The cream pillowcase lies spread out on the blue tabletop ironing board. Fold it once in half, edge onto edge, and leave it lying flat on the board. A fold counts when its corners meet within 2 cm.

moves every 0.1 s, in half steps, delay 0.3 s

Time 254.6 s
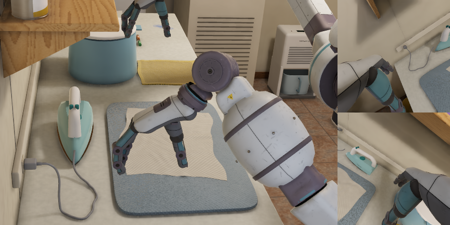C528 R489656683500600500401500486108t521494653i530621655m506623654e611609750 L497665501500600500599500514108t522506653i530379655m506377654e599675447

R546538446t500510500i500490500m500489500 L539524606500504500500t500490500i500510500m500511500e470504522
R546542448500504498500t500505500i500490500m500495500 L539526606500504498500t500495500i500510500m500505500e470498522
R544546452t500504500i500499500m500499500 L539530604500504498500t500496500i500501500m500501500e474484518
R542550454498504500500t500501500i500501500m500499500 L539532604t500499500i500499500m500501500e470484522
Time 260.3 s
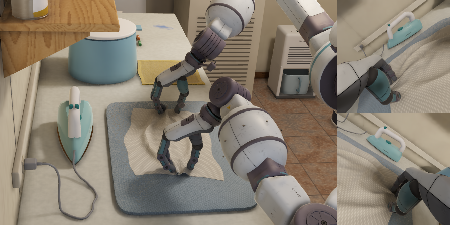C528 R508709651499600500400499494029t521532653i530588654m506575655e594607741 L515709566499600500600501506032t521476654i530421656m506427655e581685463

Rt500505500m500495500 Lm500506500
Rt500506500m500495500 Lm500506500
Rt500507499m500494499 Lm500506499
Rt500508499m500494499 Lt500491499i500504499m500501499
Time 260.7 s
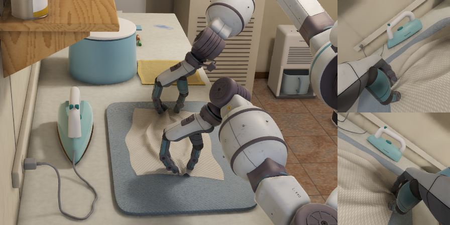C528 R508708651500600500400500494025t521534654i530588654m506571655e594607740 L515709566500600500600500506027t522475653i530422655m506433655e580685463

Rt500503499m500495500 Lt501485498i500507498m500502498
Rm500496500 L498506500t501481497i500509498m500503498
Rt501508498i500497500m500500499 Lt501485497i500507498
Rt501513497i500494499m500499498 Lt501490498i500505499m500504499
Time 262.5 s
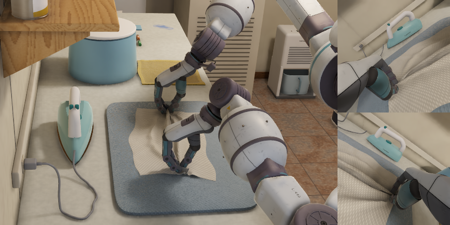C528 R508709651500600500400500494000t523552651i530576653m506561654e594607740 L515709566500600500600500506000t522455651i530436653m506442653e580685463

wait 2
R502498502 L500496500
R502488502 L500484500
R502468502500498500500 L502464502500498500500
R504450500i500499500 L508448502t500493498
R510432500500496500500 L518430502500496500500e488458506
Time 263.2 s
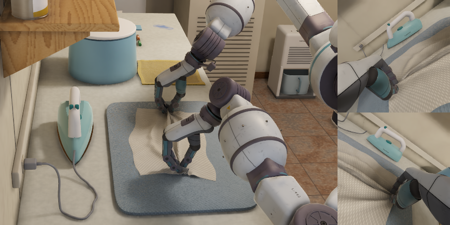C528 R508707651500600500400500494000t524553651i530575652m505561654e595607741 L515707566500600500600500506000t522455651i530436653m506442653e580685463

R514420502500494500500t499506498 L528418504500494500500e486450506
R520410504500494500500 L534412506500494500500e490422504
R524412504500494498500 L540414508500494500500e502388496
R522418502500494498500 L538418506500494498500e510382492
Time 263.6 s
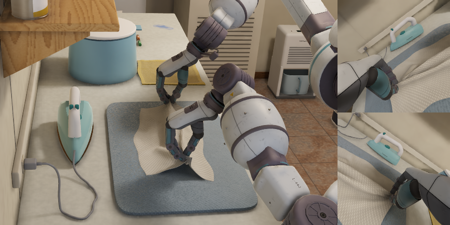C528 R510695651500600500400500491000t524554651i530574652m505561654e602603742 L518695567500600500600500509000t522455651i530436653m506442653e578677464

R518428500500494500500t499506498 L532428504500496498500e514396496
R512446500500496500500 L518446502500496498500e510428500
R504464500 L508460500e506454502
R500482500i500498500 L502480500
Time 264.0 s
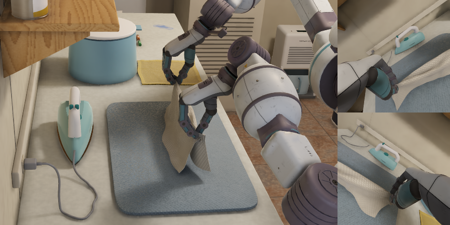C528 R515677652499600500401499487000t524554651i530575652m505561654e611601745 L526677568500600500599500513000t522455651i530436653m506442653e579656463

R498492500 L500492500
Rt499507498
hold
Rt499507497
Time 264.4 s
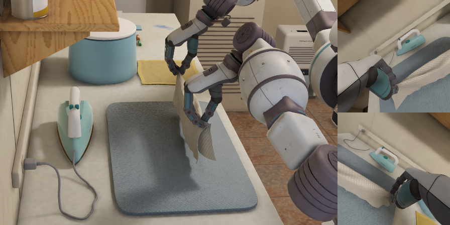C528 R515673652500600500401500486000t524554651i530574653m505561654e613601745 L527673568500600500599500514000t522455651i530436653m506442653e580650463

Rt499507497i500498499
hold
hold
hold
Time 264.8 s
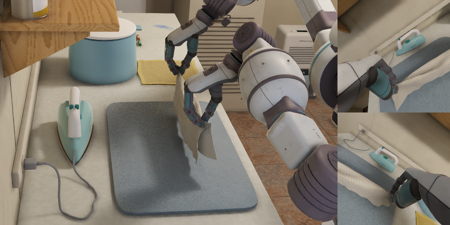C528 R515673652500600500401500486000t524554651i530574653m505561655e613600745 L527673568500600500599500514000t522455651i530436653m506442653e580650463

hold
hold
hold
hold
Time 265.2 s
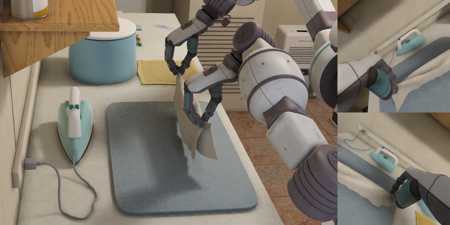C528 R515673652500600500401500486000t524554651i530574653m505561655e613600745 L527673568500600500599500514000t522455651i530436653m506442653e580650463

hold
hold
hold
hold
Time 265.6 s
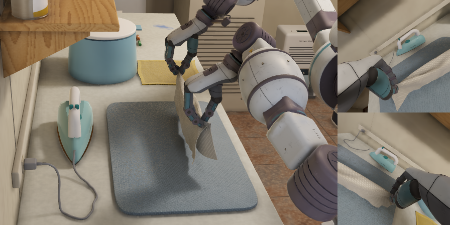C528 R515673652500600500401500486000t524554651i530574653m505561655e613600745 L527673568500600500599500514000t522455651i530436653m506442653e580650463

hold
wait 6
R486512498500500494500 L486512498500500494500
R472526496502500488500 L472526496502500488500
R452546492504500480500 L452546494502500480500
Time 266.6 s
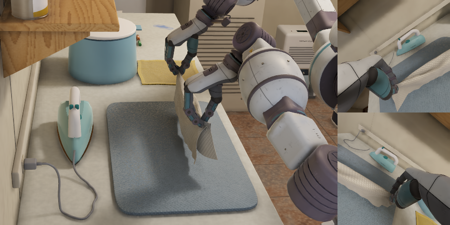C528 R515673652500600500401500486000t524554651i530574653m505561655e613600745 L527673568500600500599500514000t522455651i530436653m506442653e580650463

R440558490504500476500 L440560490504500476500
R434564492502500472500 L434566490504500472500
R434564492502500472500 L434566492504500472500
R434562492504500472500 L436562492504500474500e476530524
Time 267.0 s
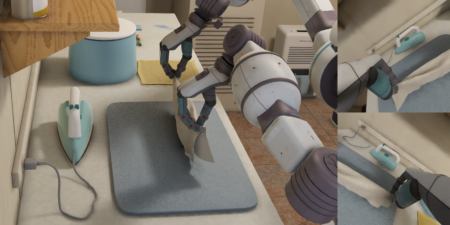C528 R508681651512599502402513487000t524554651i530574653m505561655e602597738 L519681567513599501598487513000t522455651i530436653m506442653e577655465

R434562492504500474500 L434562492504500474500e474526528
R432560490504500474500e404546455 L432560488504500474500e472524530
R430556492502500474500e406560459 L430556490504500474500
R436548494502500478500e416562464 L436546492504498478500
